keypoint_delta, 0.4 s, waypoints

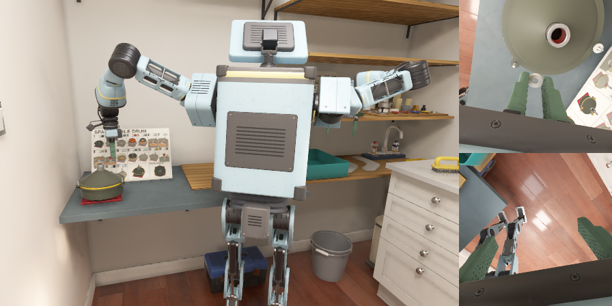R 553 242 1386, 0 100 0, 98 0 -20, 110. L -526 351 1269, 1 100 0, -42 0 91, 19. Base. Camera 1359, 1 25 97, 100 -3 0

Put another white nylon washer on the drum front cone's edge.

R500500500 L400511434495500490503500506 B500500500
